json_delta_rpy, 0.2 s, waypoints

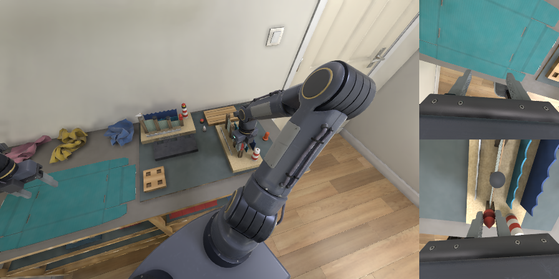R 315 -444 118, 0 0 -100, -13 -99 0, 23. L 544 300 217, 0 0 -100, -10 -99 0, 67. Base. Head -36 51. Camera 34 -45 747, 51 -37 -78, -59 -81 0

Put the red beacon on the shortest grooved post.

{"right": {"position": {"x": -4.0, "y": -2.1, "z": -8.0}, "rotation": {"roll": 0.1, "pitch": 0.2, "yaw": 0.7}, "grip": 0.16}, "left": {"position": {"x": 0.0, "y": -0.1, "z": 0.0}, "rotation": {"roll": -0.1, "pitch": -0.3, "yaw": -0.2}}, "base": {"forward": -0.1, "left": -0.2, "turn_left": 0.0}}
